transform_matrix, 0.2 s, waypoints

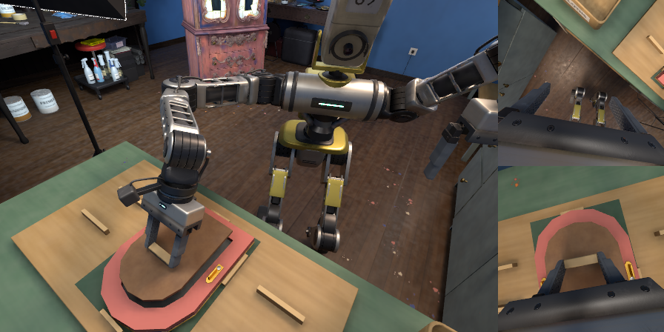R 621 -321 883, 40 -17 -90, -41 -91 -1, 60. L 486 186 1067, 0 0 -100, 0 -100 0, 110. Base. Camera 860 -122 1333, -76 -12 -64, -19 98 4
right matrix: 0.816 -0.415 0.403 0.621 -0.376 -0.910 -0.175 -0.321 0.439 -0.009 -0.899 0.883; gripper: 0.060
left matrix: 1.000 0.001 0.002 0.486 0.001 -1.000 0.000 0.186 0.002 0.000 -1.000 1.067; gripper: 0.110
base: 0.000 0.000 0.000

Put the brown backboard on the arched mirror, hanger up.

right matrix: 0.816 -0.415 0.402 0.621 -0.376 -0.910 -0.175 -0.319 0.438 -0.009 -0.899 0.877; gripper: 0.050
